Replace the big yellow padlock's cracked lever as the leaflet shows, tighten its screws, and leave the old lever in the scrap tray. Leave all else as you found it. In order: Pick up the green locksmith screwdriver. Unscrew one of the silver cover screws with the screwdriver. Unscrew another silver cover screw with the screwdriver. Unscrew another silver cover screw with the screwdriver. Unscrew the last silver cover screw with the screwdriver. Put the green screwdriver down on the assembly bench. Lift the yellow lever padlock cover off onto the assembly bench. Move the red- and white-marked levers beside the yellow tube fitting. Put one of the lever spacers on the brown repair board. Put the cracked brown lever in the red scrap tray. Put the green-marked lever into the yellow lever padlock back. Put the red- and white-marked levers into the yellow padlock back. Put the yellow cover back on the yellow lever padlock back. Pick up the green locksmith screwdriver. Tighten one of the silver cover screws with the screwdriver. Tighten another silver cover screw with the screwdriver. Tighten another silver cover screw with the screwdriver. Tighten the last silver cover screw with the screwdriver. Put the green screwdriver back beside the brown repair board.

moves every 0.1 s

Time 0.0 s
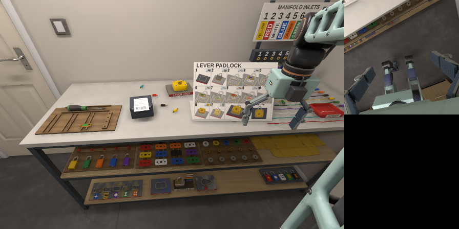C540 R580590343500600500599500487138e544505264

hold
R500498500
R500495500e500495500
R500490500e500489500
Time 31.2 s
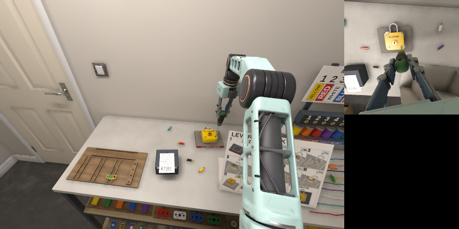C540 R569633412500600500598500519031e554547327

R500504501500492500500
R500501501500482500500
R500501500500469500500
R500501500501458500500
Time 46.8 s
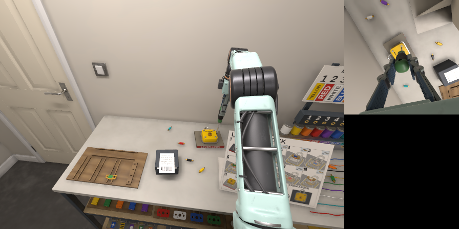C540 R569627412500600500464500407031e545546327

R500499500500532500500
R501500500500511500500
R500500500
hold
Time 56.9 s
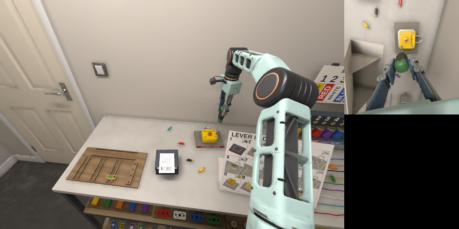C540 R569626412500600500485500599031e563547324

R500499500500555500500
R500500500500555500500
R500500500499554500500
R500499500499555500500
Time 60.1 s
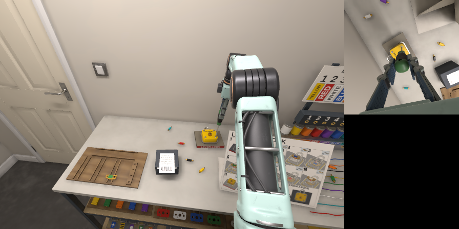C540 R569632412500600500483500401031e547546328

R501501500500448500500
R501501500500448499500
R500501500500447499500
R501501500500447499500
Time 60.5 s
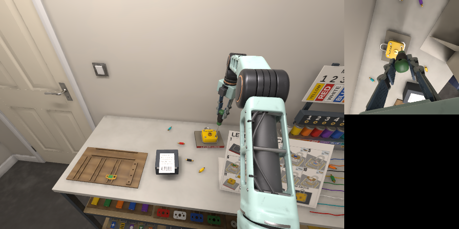C540 R569632412499600500551500414031e551546327

R501501500500448499500
R501501500500447499500
R501501500501448499500
R500501500500447499500
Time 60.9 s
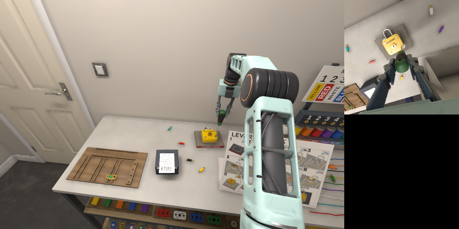C540 R569632412500600500599500485031e554546327

R500501501500448499500
R500501501500447500500
R500501500501447500500e513501498
R500501500501447500500
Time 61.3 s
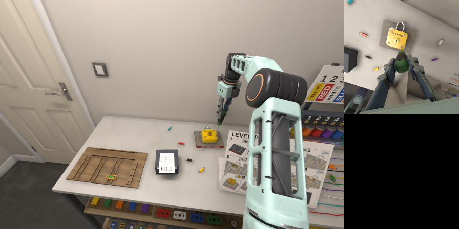C540 R569632412500600500579500561031e558547326

R500501500500447500500
R500501500500448500500
R499501500500447500500
R499501500500447500500
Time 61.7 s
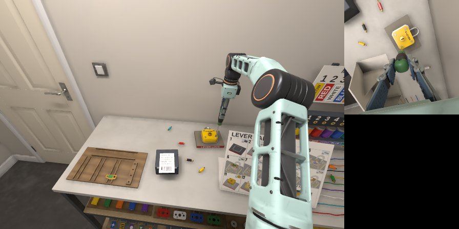C540 R569632412500600500522500597031e562548325

R499501500500447500500
R500501500500447500500
R500501500500447500500
R500501500500451500500
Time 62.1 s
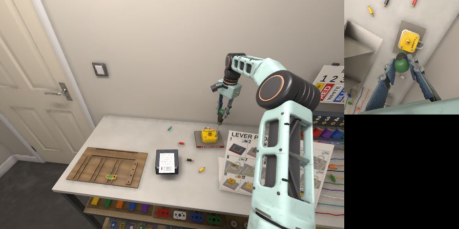C540 R569632412501600500445500584031e565549325

R500501500500470501500
hold
hold
hold
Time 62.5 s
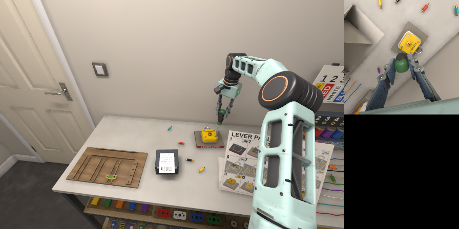C540 R569632412500600501425500566031e567549325

R499491500500504500500
R498483500500509500500
R489485499500514500500
R480495499499518500500
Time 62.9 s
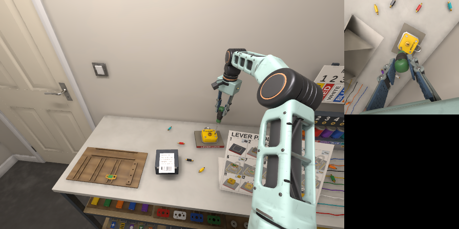C540 R566627412500600500436500577031e565547324

R476500500499519500500
R476499501500519500500
R476499500500519500500
R477499500500521500500
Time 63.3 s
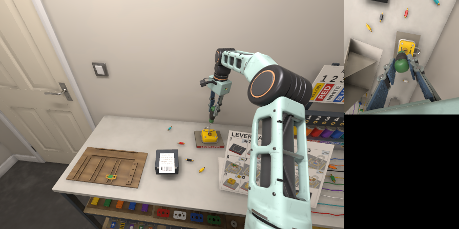C540 R555627412500600500462500592031e559546325

R486500500500533500500
R495500500500545500500
R500499500500551501500
R500499500500552501500
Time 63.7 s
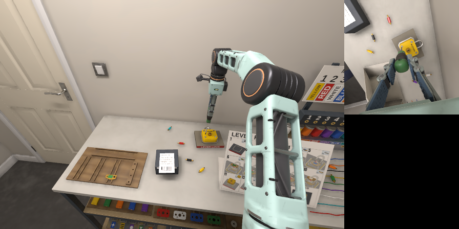C540 R553627412500600500528500596031e555544325

R500500500500551500500
R500500500499552500500
R500500500499553500500
R500500500500553500500
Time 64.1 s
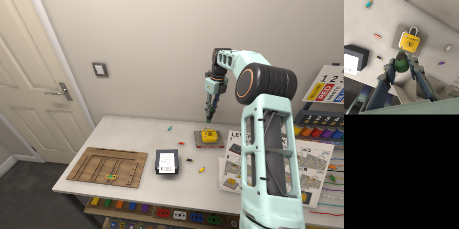C540 R553627412500600500588500548031e551544325

R500500500500552500500
R500499500500552500500
R500499500500552500500
R500500500500552500500
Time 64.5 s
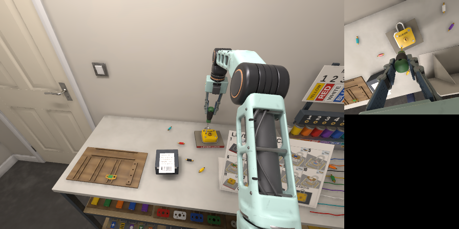C540 R553627412500600500596500472031e547543325

R500500500500552500500
R500500500500552500500
R500499500500551500500
R500499500500552501500
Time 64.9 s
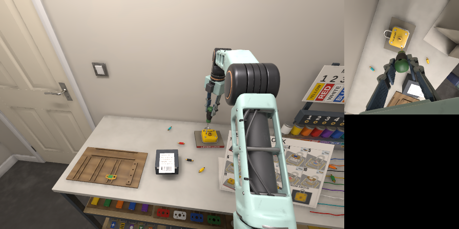C540 R553627412500600500548500412031e543542325

R500500500500552501500
R500501500499548500500e495501501
R500500500499530500500
R501499500500511500500
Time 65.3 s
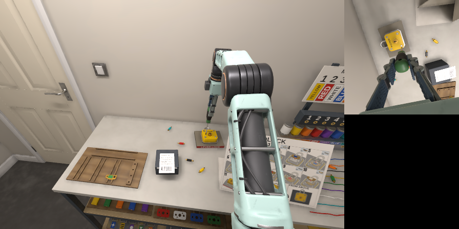C540 R553627412500600500494500400031e541543326

hold
hold
R500508500500497500500
R501516500500495500500
